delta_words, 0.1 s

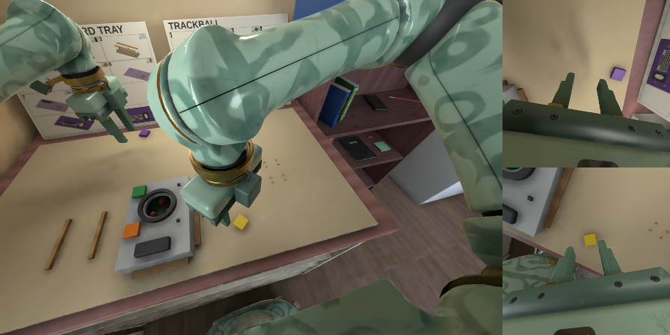R -34 279 131, -1 100 1, 53 0 85, 38. L -335 290 353, 1 100 -1, 2 1 100, 38. Base. Head -16 51. Camera 363, 0 78 63, 100 0 0

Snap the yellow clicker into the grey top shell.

R near 1 tipaway 0 L left 1 near 1 tipaway 0 B500501494
